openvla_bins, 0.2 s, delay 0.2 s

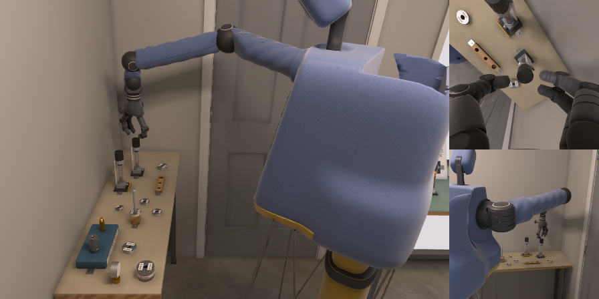R -428 -70 1661, -7 89 45, -77 -34 55, 51, tips 0 -37 161, 15 36 164, -15 37 164. Base. Camera 913, 6 -89 -44

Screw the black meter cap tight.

143 124 119 143 106 134 101 128 128 128 128 128 128 128 128 128 128 128 128
